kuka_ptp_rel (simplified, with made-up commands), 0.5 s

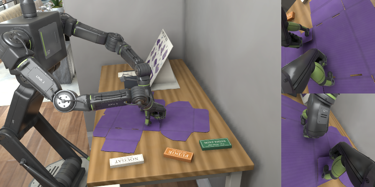R joints 44 11 -30 56 53 -64 -43, 600 -92 9, -1 3 -100, 57 82 2, 10, tips 16 18 107, 20 42 63, 6 44 74, -10 40 66, -22 39 60. L joints 68 9 -90 57 76 -66 -21, 518 37 -2, -14 43 -89, -31 84 45, 8, tips 16 -18 107, 21 -42 63, 6 -40 70, -10 -40 66, -22 -39 60. Torso joints 460. Base. Camera 783 -1137 701, -20 87 -45, 98 19 -6

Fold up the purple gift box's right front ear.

R: PTP_REL {A1 -3.56, A2 8.08, A3 2.18, A4 22.85, A5 0.59, A6 -12.13, A7 11.55}
R: GRIP(9.4)
L: PTP_REL {A1 0.01, A2 0.03, A3 -0.02, A4 0.12, A5 -0.04, A6 -0.01, A7 0.10}
L: GRIP(9.4)
SET_base({forward 0.0, left -0.1, turn_left -0.04})
